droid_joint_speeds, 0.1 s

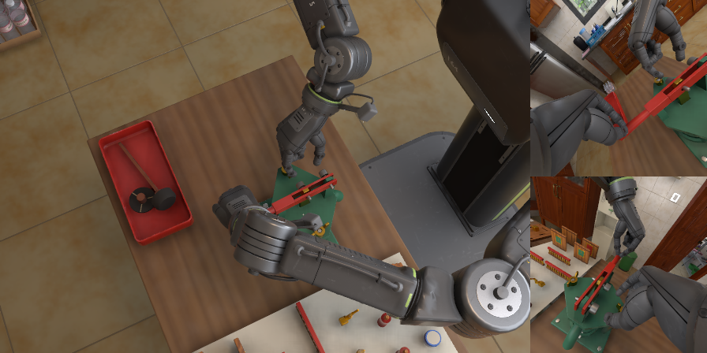R joints 122 32 -115 128 65 -56 111, 450 -6 222, -1 31 -95, 100 4 0, 20, tips 13 17 104, 12 62 105, 6 37 62, -8 34 55, -18 33 50. L joints 94 26 -84 70 116 -71 -46, 578 40 231, 0 0 -100, -4 100 0, 0, tips 13 -34 103, 14 -44 104, 6 -37 56, -8 -35 50, -18 -35 45. Torso joints 646. Base. Camera 664 347 1148, -14 -36 -92, -90 43 -3

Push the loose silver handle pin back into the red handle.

[0.00, 0.00, 0.00, 0.00, 0.00, 0.00, 0.00, 0.76, 0.000, 0.000, 0.000, 0.000, 0.000, 0.000, 0.000, 0.000, 0.000, 0.000, 0.000, 0.000, 0.000, 0.000, 0.000, 0.00, 0.00, 0.00, 0.00, 0.00, 0.00, 0.00, 1.00, 0.000, -0.011, -0.010, 0.000, 0.000, 0.000, 0.000, 0.000, -0.019, 0.000, -0.010, -0.010, 0.000, 0.000, 0.000, 0.000, 0.000, 0.000, 0.00]
